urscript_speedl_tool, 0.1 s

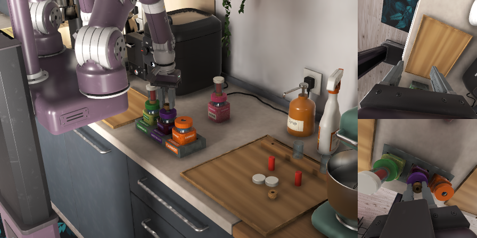R -75 779 1635, 0 100 0, 94 0 -33, 25. L -338 735 1848, 0 100 -1, 70 1 71, 69. Base. Camera 914, -2 46 89, 100 5 0

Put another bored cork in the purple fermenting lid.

speedl(in_tool([-0.003, -0.002, 0.029, 0.00, 0.00, 0.00]), a=5) # right
rq_move(215) # right
speedl(in_tool([0.000, 0.000, 0.000, 0.00, 0.00, 0.00]), a=5) # left
rq_move(68) # left
set_base([0.000, 0.000, 0.00])
